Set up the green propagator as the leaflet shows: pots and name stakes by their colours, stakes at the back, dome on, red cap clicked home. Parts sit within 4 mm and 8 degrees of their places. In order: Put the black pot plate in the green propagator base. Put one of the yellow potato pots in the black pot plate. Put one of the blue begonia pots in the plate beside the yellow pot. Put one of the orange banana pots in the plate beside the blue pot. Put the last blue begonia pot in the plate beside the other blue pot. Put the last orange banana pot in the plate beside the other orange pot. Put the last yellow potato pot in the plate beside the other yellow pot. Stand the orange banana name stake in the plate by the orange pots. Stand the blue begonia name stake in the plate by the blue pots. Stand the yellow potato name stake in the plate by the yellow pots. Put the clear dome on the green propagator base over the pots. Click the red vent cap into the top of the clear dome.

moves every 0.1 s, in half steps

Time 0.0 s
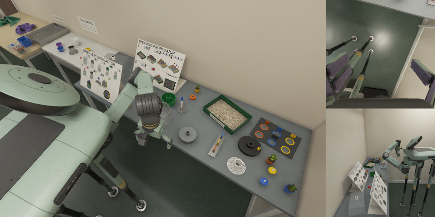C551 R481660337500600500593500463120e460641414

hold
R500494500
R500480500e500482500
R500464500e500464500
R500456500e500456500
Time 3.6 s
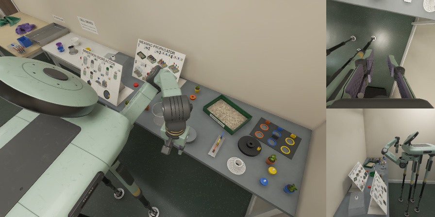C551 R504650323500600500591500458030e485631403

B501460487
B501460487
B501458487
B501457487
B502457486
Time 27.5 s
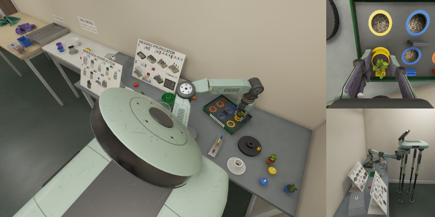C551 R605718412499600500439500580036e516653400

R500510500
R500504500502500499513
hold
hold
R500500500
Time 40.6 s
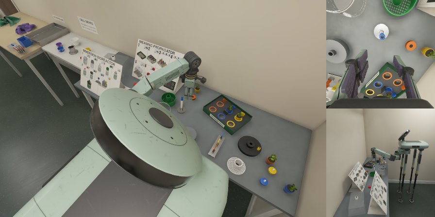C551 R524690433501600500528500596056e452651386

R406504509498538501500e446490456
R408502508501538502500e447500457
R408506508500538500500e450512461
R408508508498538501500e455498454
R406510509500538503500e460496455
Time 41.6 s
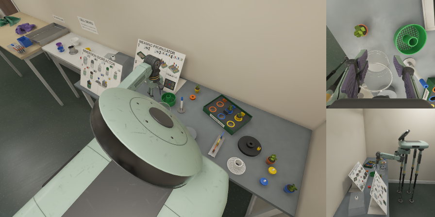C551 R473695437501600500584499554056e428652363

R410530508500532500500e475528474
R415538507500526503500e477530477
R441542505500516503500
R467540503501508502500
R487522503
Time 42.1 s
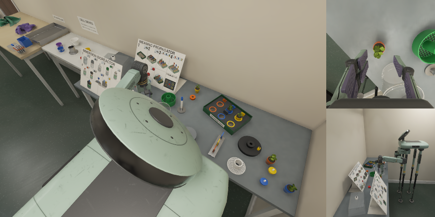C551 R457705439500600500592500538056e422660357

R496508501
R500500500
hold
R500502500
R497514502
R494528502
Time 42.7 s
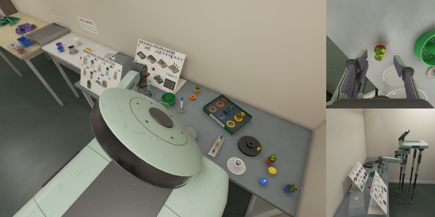C551 R456708439500600500592500538056e422661357

R494536502
R498542501
R501548502
R500548500
R500538500
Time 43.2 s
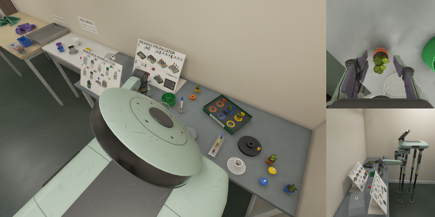C551 R456719439500600500592500538056e421666357

R500528500
R502516499
hold
R500500500
R500500500500500500478
hold
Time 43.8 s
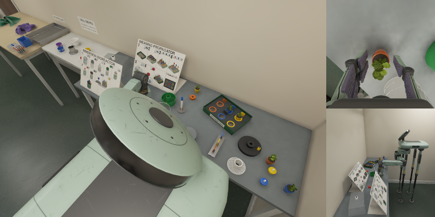C551 R456722439500600500592500538056e420668357

hold
hold
hold
hold
R500494500
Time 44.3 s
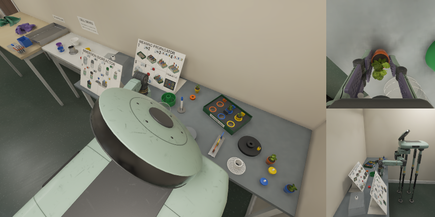C551 R456722439500600500592500538036e420668357

R500472500500500500497
R501444502
R504418502
R514402505500502500500
R541410514500510500500
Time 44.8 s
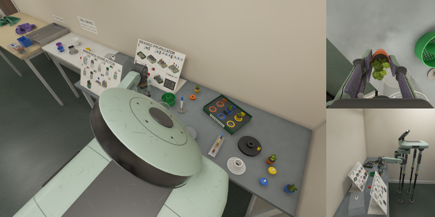C551 R457706440500600500593500538036e422660358

R571426524498516501500
R592448531498520501500
R600462534500524500500
R602474535500526500500
R604482534500528500500
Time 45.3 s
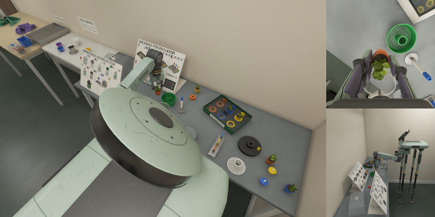C551 R481692448500600499598501519036e436652373

R607488531502528499500
R608490528502526499500
R607492524500526500500
R612496518500526500500
R611500510502526499500
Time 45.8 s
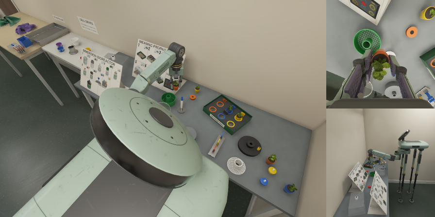C551 R510689455499600499600500494036e454651388

R612502505502528499500
R609504497502526499500
R611508490500526500500
R611510483500526500500
R610514479502526499500
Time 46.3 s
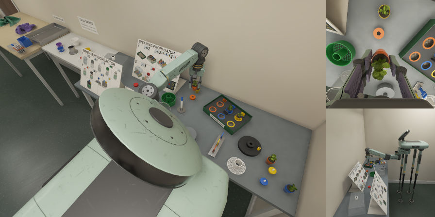C551 R540691454499600499595501469036e474651397

R606516474502526499500
R607520468502528499500
R607524468500526500500
R601530470500524500500
R592540472499522498500
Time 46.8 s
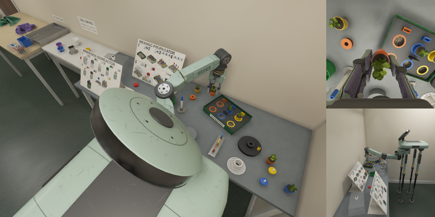C551 R569697446499600500585501447036e493654402

R585548473500518497500
R556548485502510499500
R531544491
R510526497
hold
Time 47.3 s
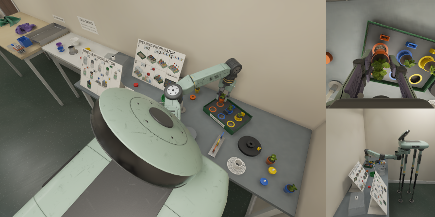C551 R583708442499600500580500439036e502660403

hold
hold
R498512501500502500500
R497526500
R497530500
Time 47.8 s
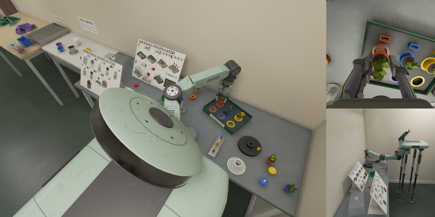C551 R582712442500600500579500439036e501661404

R497528500
R500524500500500497500
R500522500
R500520500500500500500
R500518500
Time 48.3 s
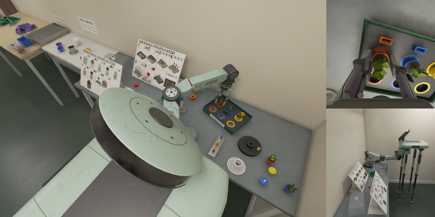C551 R582718442500600500579500439036e500665404

R500512500
R500504500500500500513
hold
hold
hold
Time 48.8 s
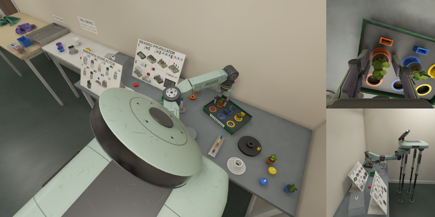C551 R582719442500600500579500439049e500665404

R500496500
R498474501
R500448500500500500507
R504426489500502500500
R511416474500504500500
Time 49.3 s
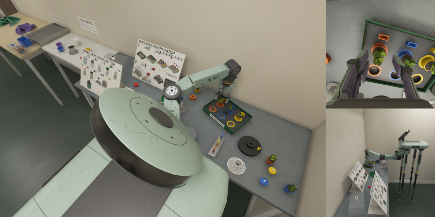C551 R583707440501600500578500438055e501660404

R523436447503510498500
R533468419505516496500
R539490407505520496500
R541496403505522494500
R543500399505524494500
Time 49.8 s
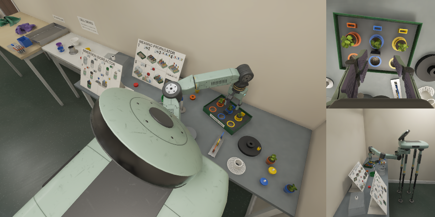C551 R592700418505600505567500426056e501655402

R540502401505524494500
R542500400504524492500
R542500400502524493500
R542500400502524493500
R541500403504524492500
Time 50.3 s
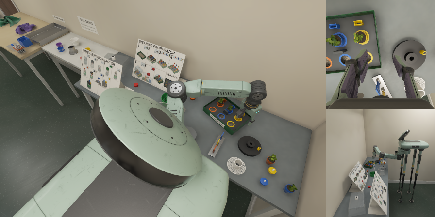C551 R604700390513599508549500413056e507654402

R541500403503524490500
R541500403501524492500
R542500400501524492500
R541500403502524493500
R541500403503524490500
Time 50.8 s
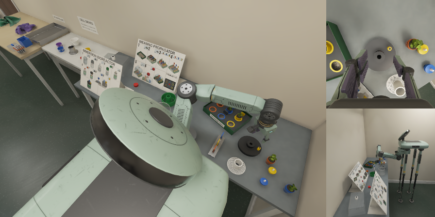C551 R615700364522597507528500404056e520653399

R540500401503524490500
R542500400500526490500
R541500403501524492500
R542500400500524490500
R540500401498524491500
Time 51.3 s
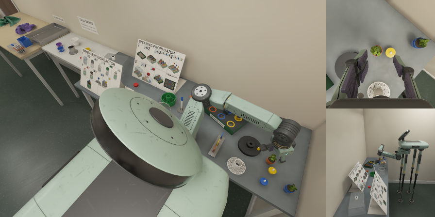C551 R626700336531595502505500400056e536652394

R542500400498524491500
R541500403498524491500
R539502407500520493500
R535508415500514493500
R524520439499508496500
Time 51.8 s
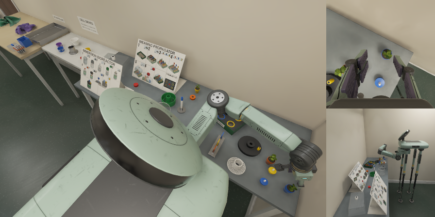C551 R637701311537593495487500401056e554652383

R513528465
R506520485
hold
hold
hold
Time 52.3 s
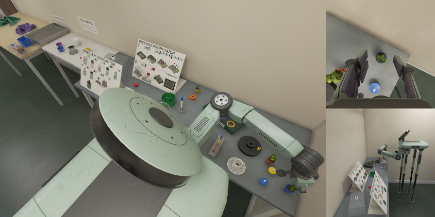C551 R638705308537593495487500401056e557654381

R497514500
R496528498
R497538500
R500542500
R500546500
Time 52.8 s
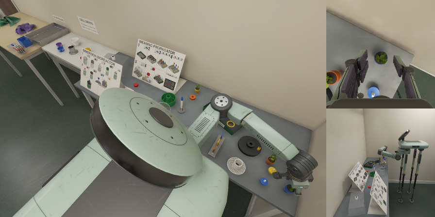C551 R638713308537593495487500401056e558657381

R500548500
R500538500
R500528500
R499514498
hold
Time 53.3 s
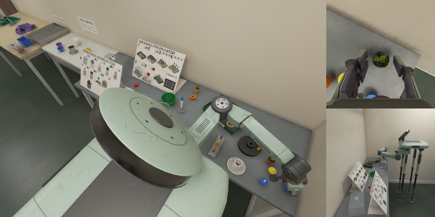C551 R637721308537593495487500401056e558661382

R500500500
R500500500499500498478
hold
R500500500500500500500
hold
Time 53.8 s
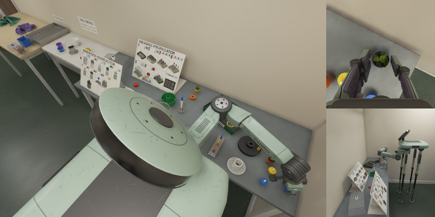C551 R637721308538593495487500401040e558661382

hold
hold
R500496500
R500474500500500500497
R500446503
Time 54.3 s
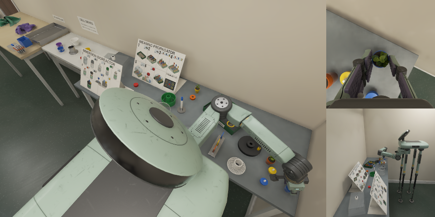C551 R638717308538593495486500401036e558660382

R496420508500498500500
R491408517
R475424547500492500500e458474524
R460452576500486500500
R451476593500482500500
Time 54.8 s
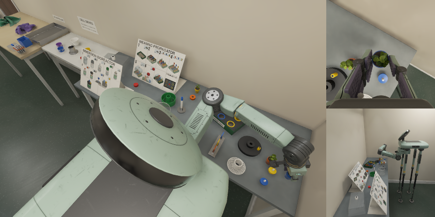C551 R631699320538592497494500400036e549652387

R446490597501480502500
R447498596501478502500
R449500597500478500500
R446502597498478501500
R444502598500478503500
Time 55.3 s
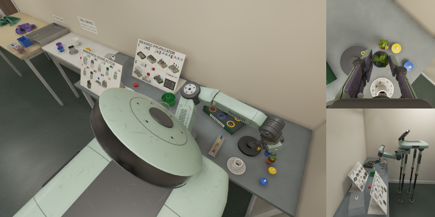C551 R616698347538592505514499401036e524652398

R447500596501478502500
R449502597500478500500
R449502597500478500500
R447500599501478502500
R446498597501478502500
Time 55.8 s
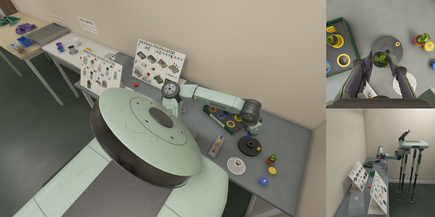C551 R602698373536593512534500406036e501655402

R446500597500478500500
R446500600500478500500
R447500596501478502500
R447502596501478502500e444516493
R447506599501478502500
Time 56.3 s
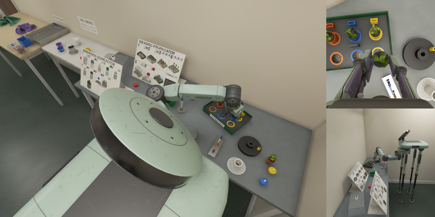C551 R587699400532593519553499415036e481659401

R451518591500482500500
R455528583502484499500
R470536556502490499500
R485538529501496502500
R495524509
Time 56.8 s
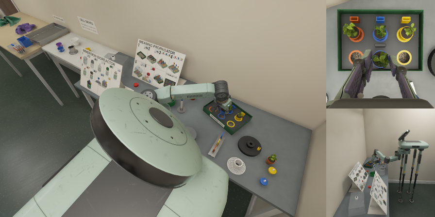C551 R578707416530593522561500420036e471665399

hold
hold
hold
hold
R500500500
R500508500
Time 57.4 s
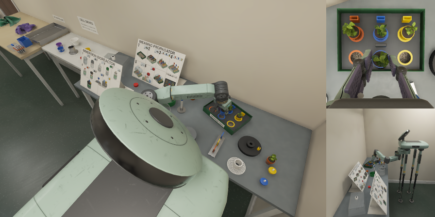C551 R578707416530593523561500420036e471665399

R500522500
R500530497
R499530498
R500526500
R500522500
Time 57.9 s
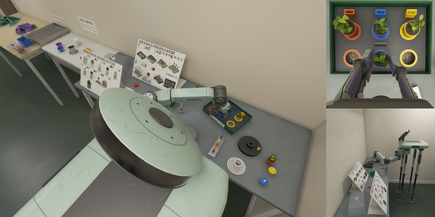C551 R578715415530593523561500420036e470668400

R500520500
R500520500
R500516500
hold
R500500500500498500513
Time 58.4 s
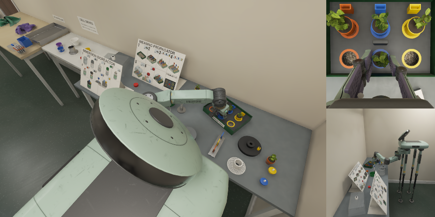C551 R578718415530593523561500421036e470670400

hold
hold
hold
hold
hold
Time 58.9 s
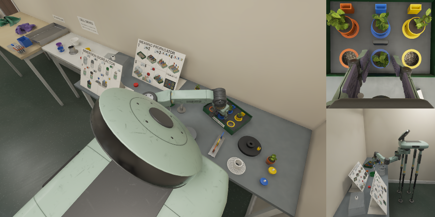C551 R578718415530593523561500421049e470670400

R500486500
R500460500
R504434495500500500507
R511414484498498501500
R526424465496492505500
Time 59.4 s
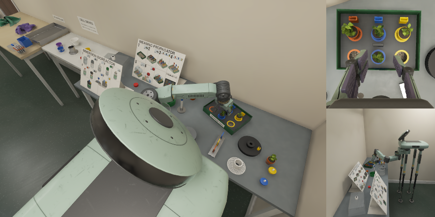C551 R580703413529593523562500422056e472663400

R547456436495486509500
R562484417490484510500
R563496411490482510500
R563500411490480510500e605474502
R566500409490480510500e609480497
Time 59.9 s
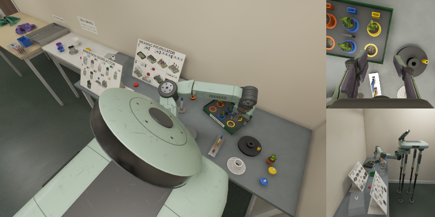C551 R596699390516597519575500434056e497652401

R565502410489482509500
R563500411489482509500
R563500408489480509500
R566500409488480507500
R565502410488482507500
